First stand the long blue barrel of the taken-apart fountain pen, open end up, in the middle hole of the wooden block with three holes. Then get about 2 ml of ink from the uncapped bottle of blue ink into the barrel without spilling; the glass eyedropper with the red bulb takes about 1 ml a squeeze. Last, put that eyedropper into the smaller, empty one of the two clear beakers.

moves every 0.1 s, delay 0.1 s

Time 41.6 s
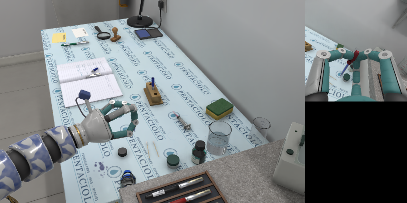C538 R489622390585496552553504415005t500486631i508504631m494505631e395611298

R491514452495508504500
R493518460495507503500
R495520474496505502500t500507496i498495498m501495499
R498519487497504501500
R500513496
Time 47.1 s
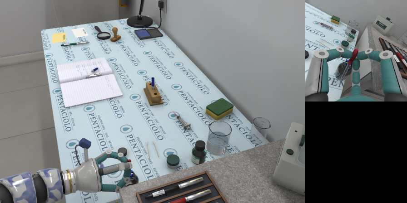C538 R486653373589515543542507410011t500482633i509506632m490506632e390614293

R500491501
R500482501
R500472501
R500463502500499499500e484488502
R501458507501498499500e485488506
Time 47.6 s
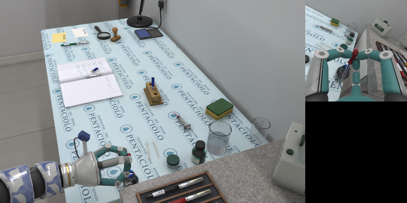C538 R486644373589516543542507410011t500482632i509506632m490506632e384611295

R503456517503496498500e491490510
R505464533505494496500
R508472546506492495500
R509481554505491496500
R509485556504492498500
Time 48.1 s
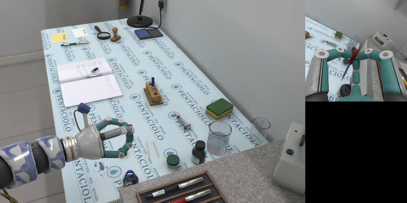C538 R489628388586508551550511414011t500482632i509506632m490506632e387610303

R508488557504492498500
R508490558504492499500
R508493556503491499500
R509493557502491499500e530505531
R510494557501491499500e531504533
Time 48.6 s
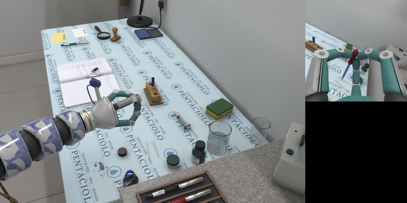C538 R492624415579503562561514422011t500482632i509506632m490506632e399613318

R509495557501492500500e529503535
R509496558501492500500e527502538
R508498557500492500500e526500538
R509497557499492500500e526498540
R508499557498492501500e526497540
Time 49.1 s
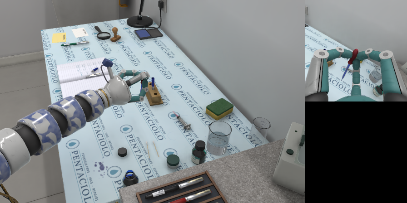C538 R496621441571501571570514430011t500482632i509506632m490506632e412613335

R508501557498492501500e525496542
R508502558497492502500e524494544
R508502557497493502500e522492546
R509504557496493503500e521491547
R509506556495494503500e519489548
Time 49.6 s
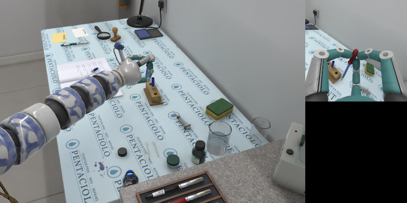C538 R500622467563504578577514437011t500482632i509506632m490506632e424611355

R508509554494494504500e518487548
R506514548494494504500e515487545
R505516540494495504500e514488537
R503521526495497504500e514493524
R501517515496498503500e512496513
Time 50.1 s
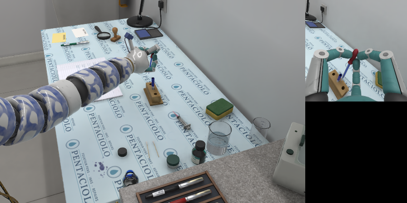C538 R502627488556513582581513443011t500482632i509506632m490506632e433606373

R500514505e507499505
Re502499502
hold
hold
R500500500
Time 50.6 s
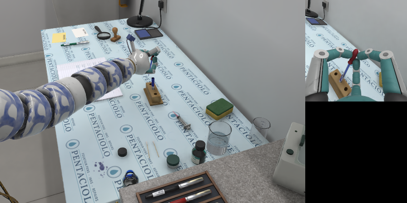C538 R502631489555516582581513443011t500482632i509506632m490506632e434605374

hold
hold
hold
hold
hold
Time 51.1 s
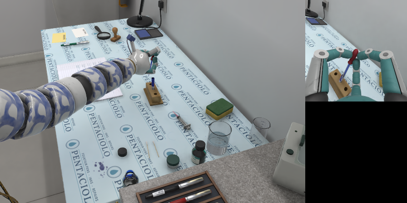C538 R502631489555516582581513443011t500482632i509506632m490506632e434605374

R499498499
hold
hold
hold
R496508499
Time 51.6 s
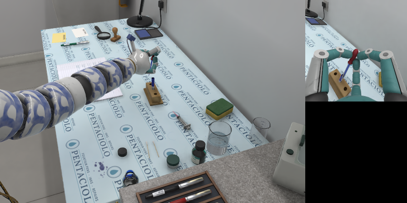C538 R503631489555516582581513443011t500482632i509506632m490506632e434605374

R496511497501500499500
R498507498502500498500
R501497501504500497500
R502496502504501497500
R502499501504501497500
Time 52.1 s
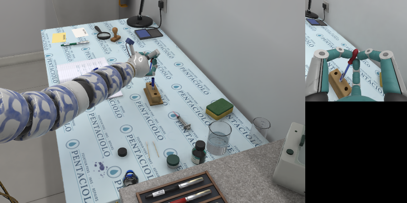C538 R502632489556511582581513443011t500482632i509506632m490506632e438605372

R499501501504501498500
R499501500504501497500
R500506499505501496500
R500508500506501495500
R498507501
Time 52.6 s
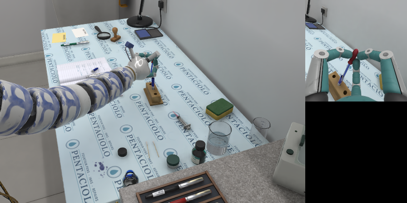C538 R503634488557502582582513444011t500482632i509506632m490506632e438604375

R498507502
R499509500
R499508500500500500500
R499506500
hold
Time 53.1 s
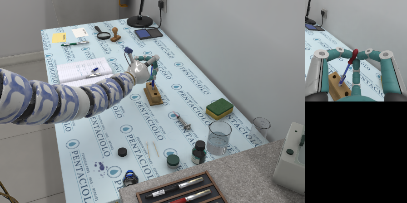C538 R502637489557500582582513444011t500482632i509506632m490506632e437604379

hold
hold
hold
R500492500
R499483499
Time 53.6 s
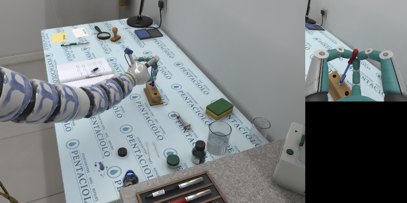C538 R503637489557500582582513444011t500482632i509506632m490506632e437604379

R498475492502500498500
R496472483504500496500
R495474469507500493500
R493478457508500491500e504511452
R491485447508500491500
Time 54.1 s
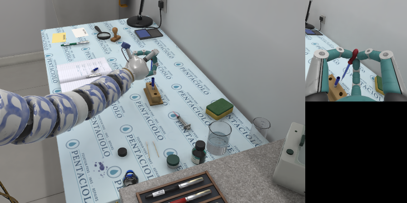C538 R501626479557491582582511444011t500482632i509506632m490506632e438608364

R490489444507502492500
R492491442507504493500
R491493443506505494500
R491495443506505496500
R490496443506506497500
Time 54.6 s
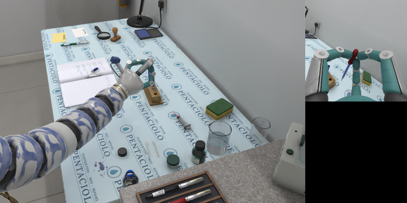C538 R498621453560479577580509440011t500482632i509506632m490506632e435613340

R491499442505508498500e484507455
R490498444505509499500
R490500443504510499500
R491500443503510500500
R490501443502510500500
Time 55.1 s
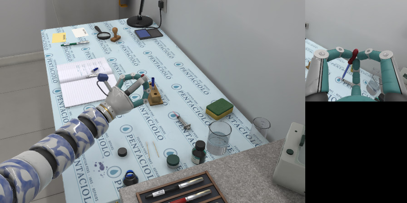C538 R495620426570474567571513431011t500482632i509506632m490506632e426616320

R491502443502511501500
R491502444501511501500e473500464
R490504443500511502500e474498464
R490507444499510502500
R491508444498510502500
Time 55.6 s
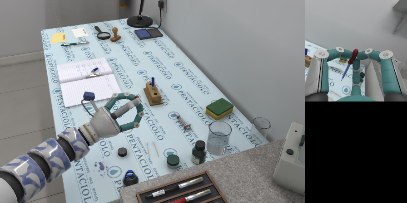C538 R491622399581477555558515420011t500482632i509506632m490506632e413616302

R491509445497510503500
R492511447496510503500
R492517452495509503500
R494521460495507503500e483497478
R496522476497505502500e493501489
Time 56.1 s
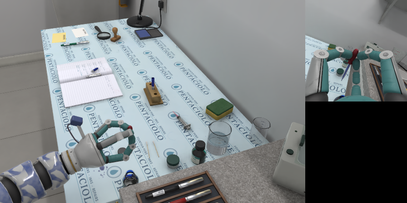C538 R488629376589485544546512412011t500482632i509506632m490506632e401613289

R498521490498503501500
R499515498
R500508501
hold
hold
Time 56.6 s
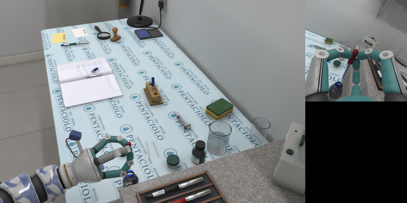C538 R488635373590486542543510411011t500482632i509506632m490506632e401615289

hold
hold
hold
R500500502
hold
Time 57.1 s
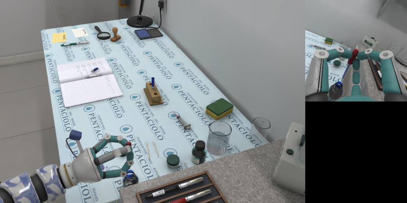C538 R488635373590486542543511411011t500482632i509506632m490506632e401615289

hold
hold
R500500501t500503499m501499499
R501501500t500505498i496497498m504497497
R501502499t500506496i494495495m507496495
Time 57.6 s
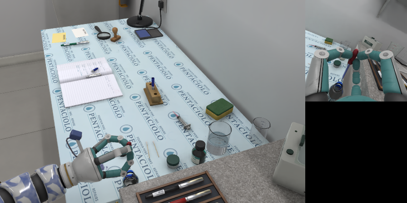C538 R488635373590486542543511411009t500483632i509506632m491506631e401615289

R501502499t500505497
R500502500t500505498i495495497m504497498
Rt500505498m504497498
hold
Rt500506497i495495497m505497497
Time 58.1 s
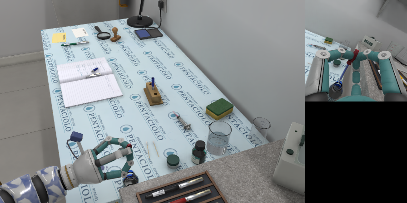C538 R488636372590486542543511411004t500485632i506504632m493504630e402615289

hold
hold
hold
hold
Re494500501
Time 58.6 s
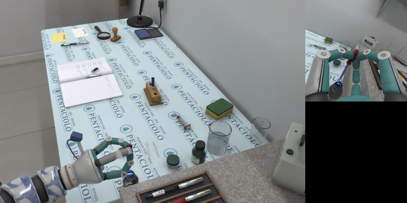C538 R488636372590486542543511411004t500485632i506504632m493504631e402615289

Re489500503
Re487501505
Re488500505
Re488500504
Re488500504
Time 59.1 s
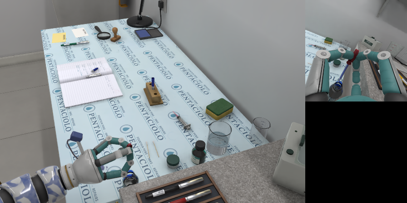C538 R488636372590486542543511410004t500485632i506504632m493504631e396615291

Re489500505
R500499500e489500505
R500494501500499500500e488498503
R500487501500498501500e489495500
R499484510500495501500e496494497
